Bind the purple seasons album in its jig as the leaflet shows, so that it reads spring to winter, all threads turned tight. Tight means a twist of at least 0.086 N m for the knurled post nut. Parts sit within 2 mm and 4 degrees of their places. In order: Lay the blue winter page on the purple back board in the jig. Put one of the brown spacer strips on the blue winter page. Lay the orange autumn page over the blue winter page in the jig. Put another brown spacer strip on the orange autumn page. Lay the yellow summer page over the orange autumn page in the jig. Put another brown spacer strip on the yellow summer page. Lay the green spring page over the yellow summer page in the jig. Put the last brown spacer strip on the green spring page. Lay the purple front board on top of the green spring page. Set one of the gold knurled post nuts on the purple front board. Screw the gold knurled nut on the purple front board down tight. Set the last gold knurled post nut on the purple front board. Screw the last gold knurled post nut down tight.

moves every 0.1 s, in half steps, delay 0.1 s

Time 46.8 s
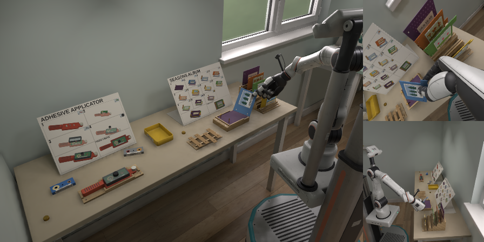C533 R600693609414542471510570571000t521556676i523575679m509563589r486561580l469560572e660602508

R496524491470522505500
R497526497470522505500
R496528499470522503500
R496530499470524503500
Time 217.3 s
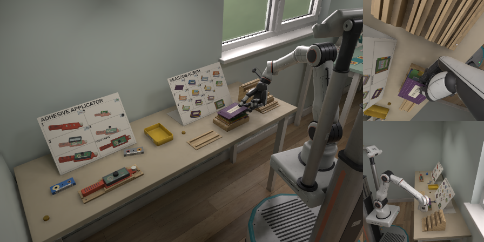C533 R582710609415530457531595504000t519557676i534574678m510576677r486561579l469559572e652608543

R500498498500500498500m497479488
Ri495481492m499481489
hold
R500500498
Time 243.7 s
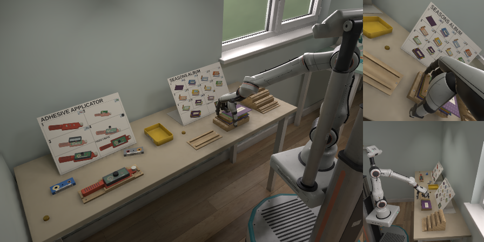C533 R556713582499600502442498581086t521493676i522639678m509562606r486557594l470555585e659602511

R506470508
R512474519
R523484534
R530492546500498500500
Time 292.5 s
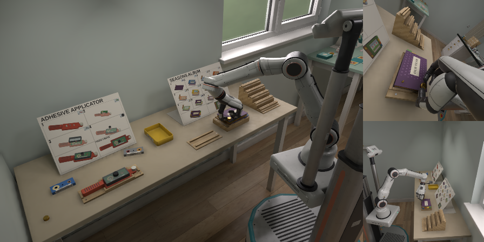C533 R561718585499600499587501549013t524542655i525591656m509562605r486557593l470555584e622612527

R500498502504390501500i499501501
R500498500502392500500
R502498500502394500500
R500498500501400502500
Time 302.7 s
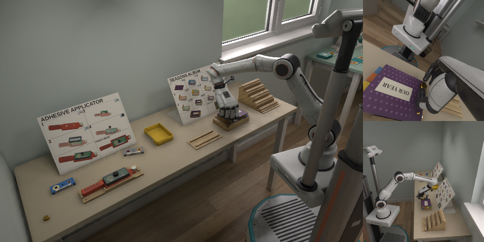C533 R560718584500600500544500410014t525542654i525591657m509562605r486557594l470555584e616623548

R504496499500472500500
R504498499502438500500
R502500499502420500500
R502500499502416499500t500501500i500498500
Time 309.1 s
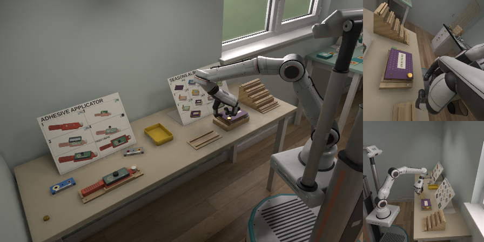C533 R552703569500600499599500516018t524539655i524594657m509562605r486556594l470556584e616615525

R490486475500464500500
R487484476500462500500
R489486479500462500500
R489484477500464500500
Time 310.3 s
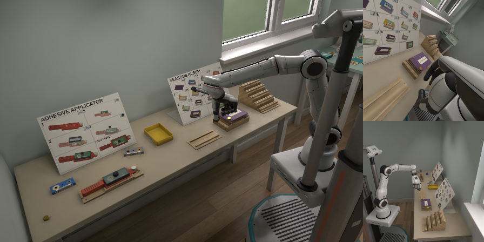C533 R544697555501600499552500585018t524539655i524594657m509562605r486556594l470556584e631607513

R494498484501464502500
R494498484501464502500
R494496484500462502500
R495498486500462500500
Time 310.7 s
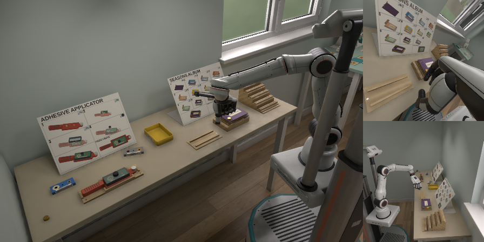C533 R542697552501600500525500597018t524539655i524594657m509562605r486556594l470556584e639604512

R493498486500464500500
R494498484500464502500
R494498484500462502500
R495496486500462502500
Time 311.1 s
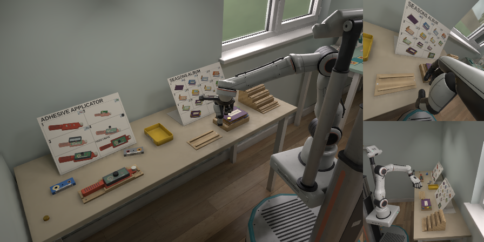C533 R540697548501600500496500600018t524539655i524594657m509562605r486556594l470556584e646603511

R493496486500464502500
R493498486500464502500
R493498486500464502500
R495498486500464502500
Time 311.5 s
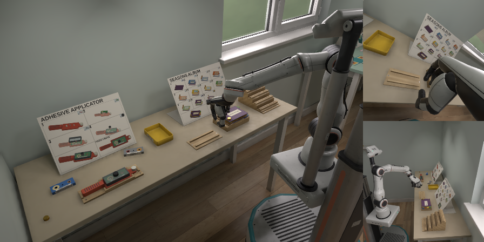C533 R538697545501600500468500595018t524539655i524594657m509562605r486556594l470556584e652602511

R493496486497462503500
R493498488498462501500
R493498488500464502500
R495498488500468502500
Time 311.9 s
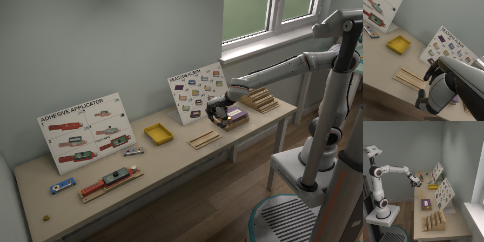C533 R536697542501600500443501582018t524539655i524595657m509562605r486556594l470556584e657602511

R496496489500472502500
R498498493500480502500
hold
hold
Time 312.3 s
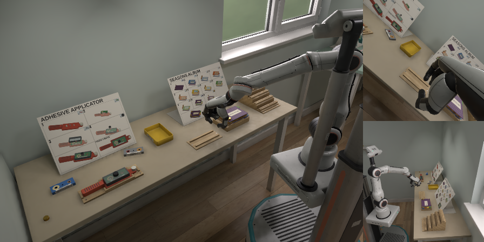C533 R534697539501600501428500570018t524539655i524595657m509562605r486556594l470556584e660602510

hold
B500501500
B498505500
B496511500
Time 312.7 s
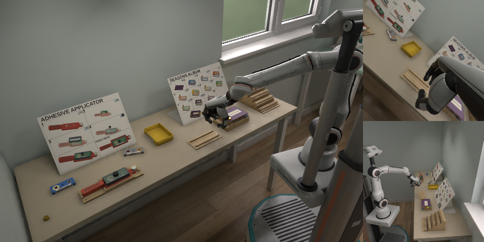C533 R534696539500600500429500570018t524539655i524595657m509562605r486556594l470556584e659602510

B495517500
B493523500
B492528500
B490533500
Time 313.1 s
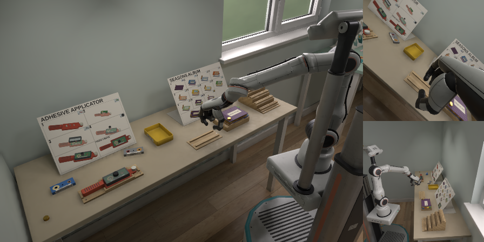C533 R526696533500600500429500570018t524539655i524595657m509562605r486556594l470556584e651602504

B488538500
B487543499
B486547499
B484551500
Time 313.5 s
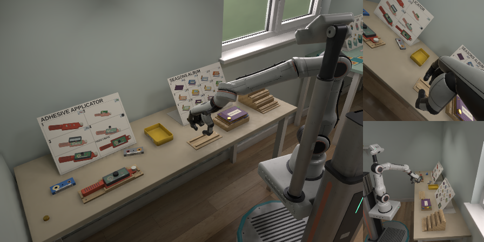C533 R510696522500600500429500570018t524539655i524595657m509562605r486556594l470556584e636602493

B483555500
B482559500
B481561500
B480564500
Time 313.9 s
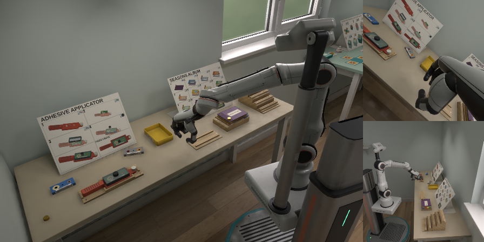C533 R489697507500600500429500570018t524539655i524595657m509562605r486556594l470556584e614602477

B479567499
B479568499
B479569500
B479570500
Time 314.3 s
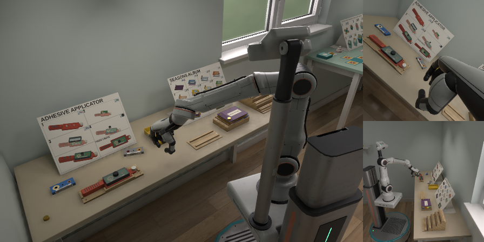C533 R463696489500600500429500570018t524539655i524595657m509562605r486556594l470556584e589602459

B478569500
B478570500
B479569499
B480568499
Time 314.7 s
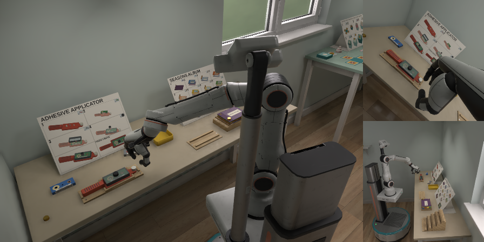C533 R437696470500600500429500570018t524539655i524595657m509562605r486556594l470556584e563602441

B480566500
B480564500
B481562499
B482558500
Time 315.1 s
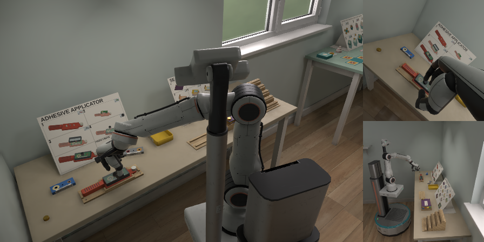C533 R414697453501600500429500570018t524539655i524595657m509562605r486556594l470556584e539602424

B483556500
B484552500
B485547500
B487542500
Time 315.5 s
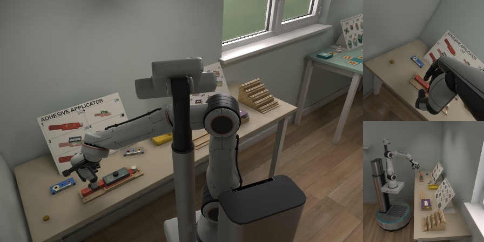C533 R394697439501600500429500570018t524539655i524595657m509562605r486556594l470556584e520602410

B488538499
B490533499
B491528500
B493522500
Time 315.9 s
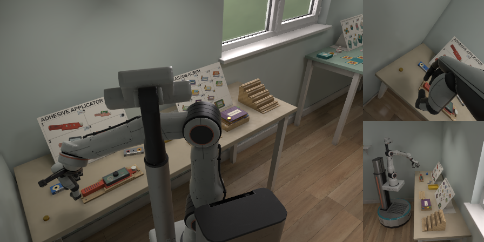C533 R381697431501600500429500571018t524539655i524595657m509562605r486556594l470556584e507602401

B495516500
B497510500
B498505500
hold
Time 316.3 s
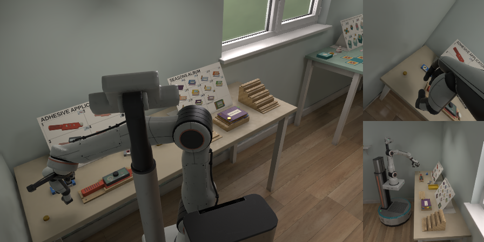C533 R377696427501600500429500571018t524539655i524595657m509562605r486556594l470556584e503602397

hold
hold
hold
R483514502500494500500
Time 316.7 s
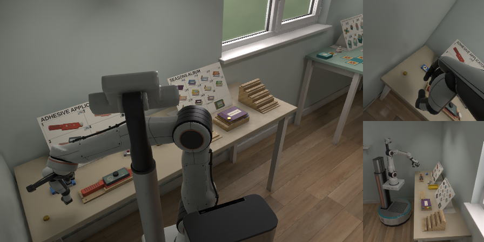C533 R377697427500600500429500571018t524539655i524595657m509562605r486556594l470556584e503602397

R464528506500490500500
R445544507500484500500
R434554509500480502500
R426560509500480502500
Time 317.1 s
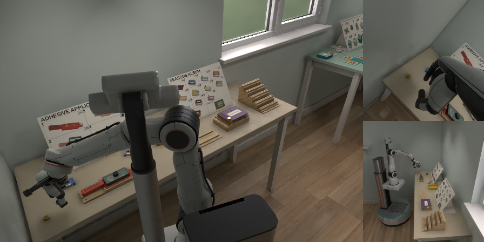C533 R366706429502600500421501562018t524539655i524595657m509562605r486556594l470556584e489603399

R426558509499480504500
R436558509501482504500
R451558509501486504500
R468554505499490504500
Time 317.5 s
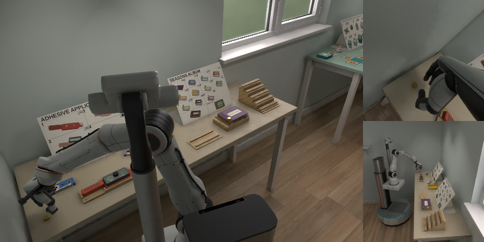C533 R352719430502600500414502551018t524539655i524595657m509562605r486556594l470556584e473607402

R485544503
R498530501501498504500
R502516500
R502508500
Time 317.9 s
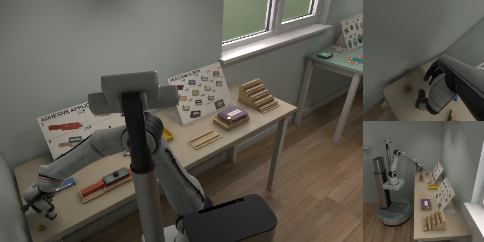C533 R349727431501600500413501548018t524539655i524595657m509562605r486556594l470556584e468609404

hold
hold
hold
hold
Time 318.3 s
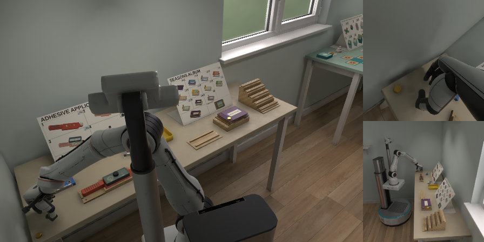C533 R349727431500600500413500549018t524539655i524595657m509562605r486556594l470556584e468609404

R503478486495504505500
R505458472487510509500
R508456459483514512500
R508476450478516513500
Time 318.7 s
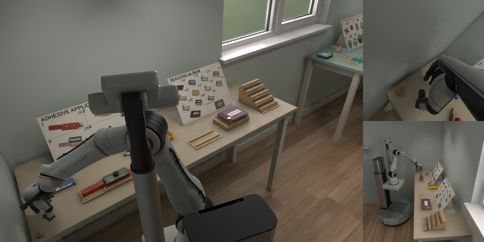C533 R350721425494600492416499554018t524539655i524595657m509562605r486556594l470556584e474607402

R506508450478516513500
R505534460481514510500
R506538477488510507500
R503526488495504505500
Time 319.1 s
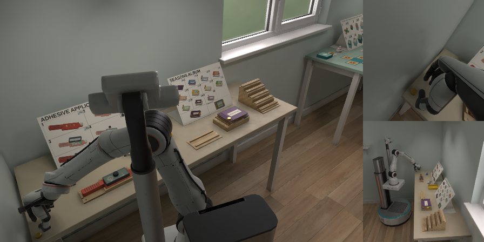C533 R350726416484597481422500563018t524539655i524595657m509562605r486556594l470556584e474606401

R501512494
R502504499498500500500
hold
hold
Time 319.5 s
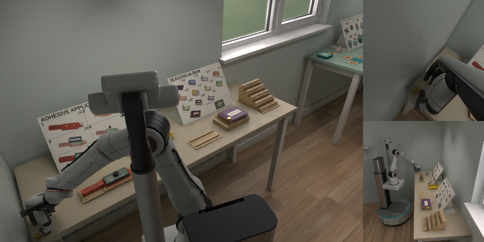C533 R350727415484597480422500563018t524539655i524595657m509562605r486556594l470556584e473607401

hold
R502500499
R501502494
R502504490
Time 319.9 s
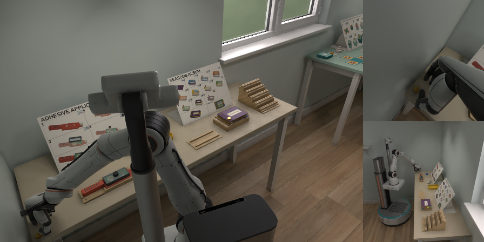C533 R350728414484597480422500563018t524539655i524595657m509562605r486556594l470556584e473607401

R502504490
R502504490
R502502490
R502502490502500500500
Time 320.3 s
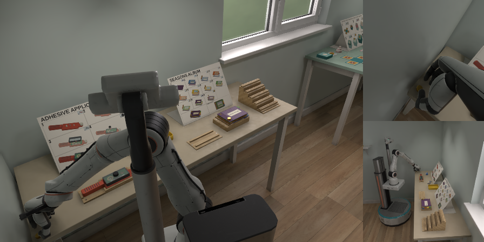C533 R350729412484597480422500563018t524539655i524595657m509562605r486556594l470556584e473607400

R502504490
R503504488
R502504492
R501506496
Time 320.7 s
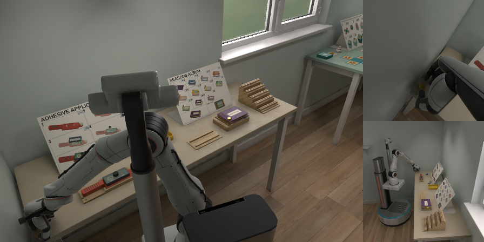C533 R350730410484597481422500563018t524539655i524595657m509562605r486556594l470556584e472607400

R502510499
R502510500
R502508500
R502508500
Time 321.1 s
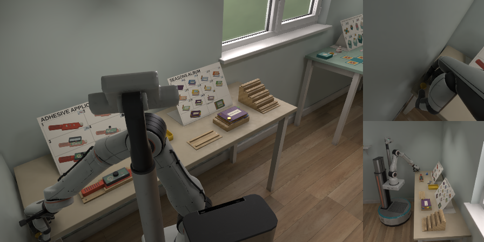C533 R350732410484597480422500563018t524539655i524595657m509562605r486556594l470556584e471608400

R502508500
R502508500t500499500
R502498500
hold
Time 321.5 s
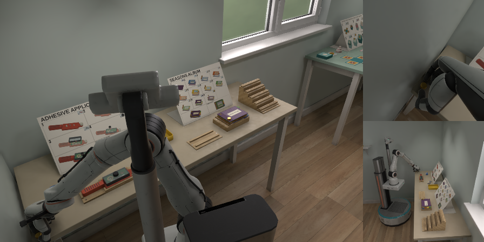C533 R350732410484597480422500563018t524539654i524594656m509562605r486556594l470556584e471608400

hold
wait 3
Rt500505500i500495500
R502502500
Rt500505500i501495500
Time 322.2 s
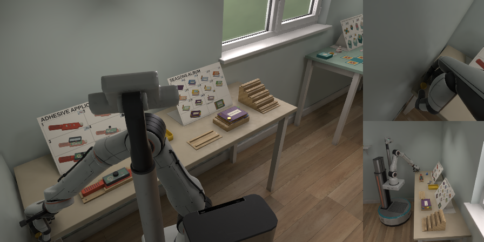C533 R350732410484597480422500563015t524541655i524592657m509562605r486556594l470556584e471608400

R502502499i501495500
Ri501495500
R500504500t500501500i500495500
R500504500t500502500i499500500
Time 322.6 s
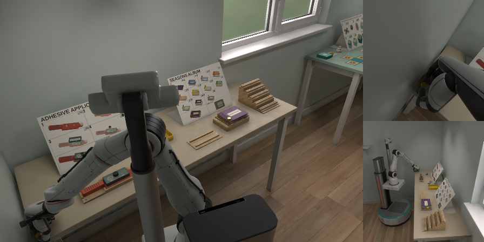C533 R350733410484597480422500563009t524544654i525586656m509562605r486556594l470556584e471608400

Rt500499500i500499500
Rt500502500i500497499m500500497r500501497l500500498
R502504500t501502499m500499495r500500496l501501496
Rt501504500i501495499r500500496
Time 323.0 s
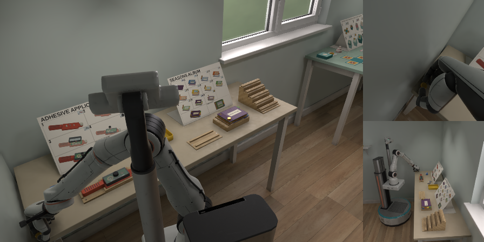C533 R350733410484597480422500563007t524545654i525585656m509562602r486557592l470556582e470608400

Rm500500495r500500496l501501496
Rt500504500m500500495r500500496l501501497
Rr500501496l501501497
Rm500500496r500501496l500501497
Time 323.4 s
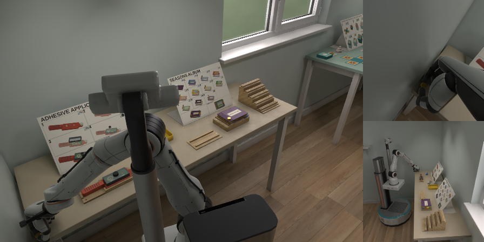C533 R350733410484597480422500563006t525545654i526584656m509561596r486557587l470557578e470608400

R502502500m500500496r500501496l500501497
R502496500
R504488501m500501496r500501496l500501497
R505476503
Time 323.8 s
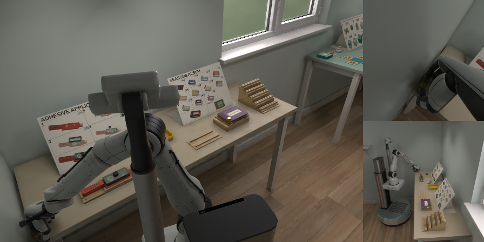C533 R350732410484597480422500563006t524546654i526584656m509562592r486558582l469559574e471608400

R512464511t501505498i501495498m500502498r500502498l500501498
R520450519t500504499i500496499r499502499
R529444532500502500500t500503499i500497499m500500502r499502501l501499501
R536442546500504500500m500499504r500500503l501498503
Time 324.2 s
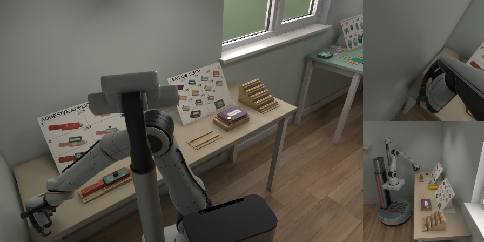C533 R354722414483597481423499564007t524546655i525584657m509563590r486560580l469559573e480605400

R543448562498508500500
R548452575499512498500t501504498i501496498m500500502
R552458584500514498500m500501500
R553458587500514500500t501505498m500501498r499501498l500501499
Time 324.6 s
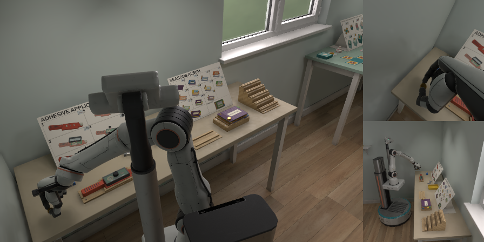C533 R364712430481597482428500570006t525546655i526584657m509563594r486559583l469558576e492602400

R553460587500514498500t500505498m500501497r499501497l500501498
R553462589500516498500i501495498l500501498
R552466591500516498500m500500498r500501498l500501498
R554476593502516499500
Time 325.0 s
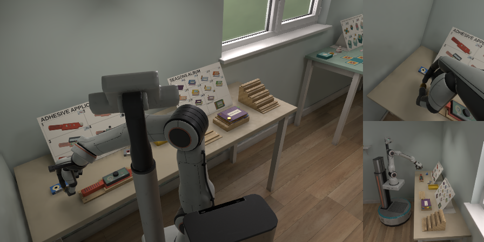C533 R375704449479596483437500577007t524546655i526584657m509564590r485560581l469559573e500602399

R555484596502516499500
R557494596500516498500
R557498596502516499500
R559498598502518499500
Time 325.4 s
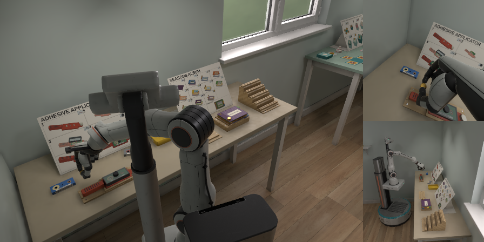C533 R387702469478596485446500584007t524546655i526584657m509563590r486561580l468560573e501602398

R556498594502518499500
R552500584502516499500
R540500565502512499500
R522500536
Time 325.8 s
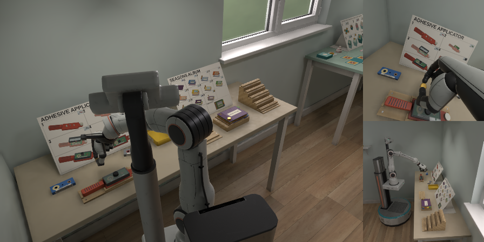C533 R397702487476596488455501589007t524546655i526584657m509563590r486561580l468560573e500602400

hold
Ri500496498m500501499r500501499
Rt501503499i500497499m500500501r500500501l501499501
Rm500499503r500499503l501498503 B500499500
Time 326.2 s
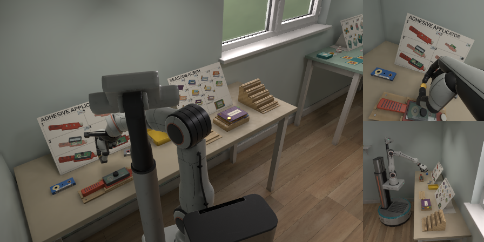C533 R398702488477597489456500590007t524546655i525584657m509564589r486561580l469559573e500602401

Rm500499505r500498504l501498504 B501496500
Rm500499505r500499503l501499503 B503491500
B505485500
B507479500
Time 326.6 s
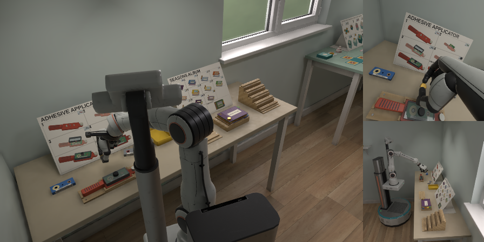C533 R401702491477597489456500590006t525546655i525584657m509562595r486559584l469557576e503602403

Rt500503499m500500501r500499501l501500501 B509473500
B510468500
B511463500
B513459500
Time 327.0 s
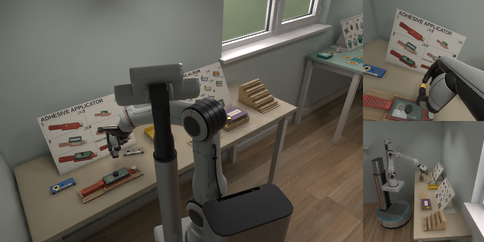C533 R413702499477597489456500590006t524546655i525584657m509562596r486558585l470557577e514602411

B515454500
R502498500 B516450500
B517447501
B518443501
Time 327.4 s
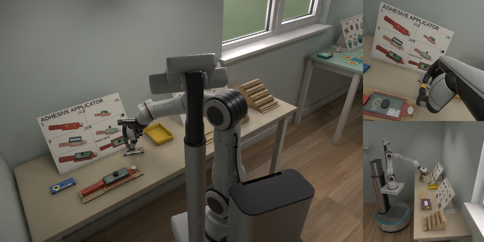C533 R431702512477597489456500590006t524546655i525584657m509562596r486558585l470557577e533602424

B519439500
B519437500
B520435500
B521433500
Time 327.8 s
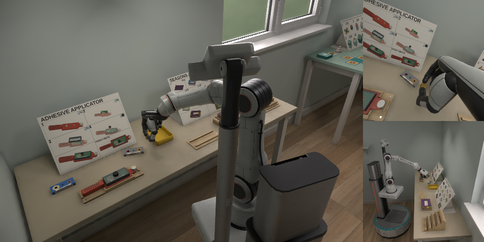C533 R454702529477597489456500590006t524546655i525584657m509562596r486558585l470557577e556602441

B522432500
B522431500
B522430500
B522430500
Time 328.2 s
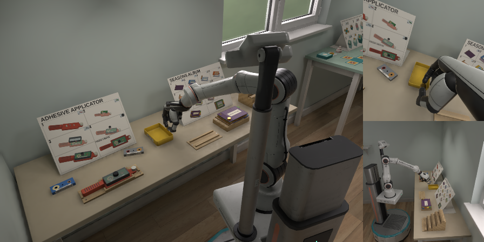C533 R480702547477597489456500590006t524546655i525584657m509562596r486558585l470557577e582602460

B522430500
B521432500
B521434501
B521435501
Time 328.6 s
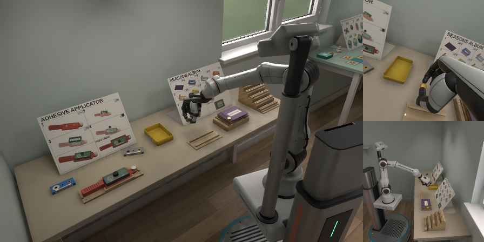C533 R505702566477597489456500590006t524546655i525584657m509562596r486558585l470557577e608602478

B520438500
B519440500
B518443500
B516447500
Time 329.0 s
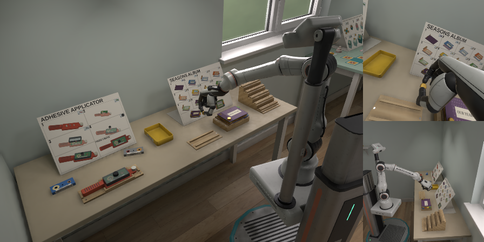C533 R528702582477597489456500590006t524546655i525584657m509562596r486558585l470557577e630602495

B515450500
B514455500
B513459500
B512464500
